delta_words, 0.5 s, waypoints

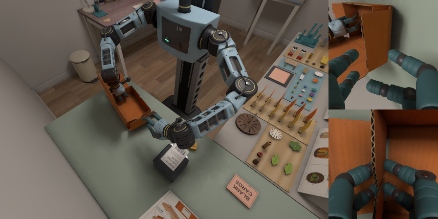R -261 734 637, 3 97 23, 60 17 -78, 0, tips 19 -6 130, 19 7 128, -19 6 126, -19 -8 127. L -55 614 352, -55 64 54, 37 77 -52, 40, tips 19 14 131, 19 -42 131, -19 -45 131, -19 -15 110. Base. Camera 752, 0 81 59, 100 0 0

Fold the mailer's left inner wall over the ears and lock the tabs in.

R left 1 down 4 tipaway 0t500513493i500483491m500491496r500514493 L left 16 down 59 away 14 tipaway 0 open 1t500501500m500500500r500495486 B500500500
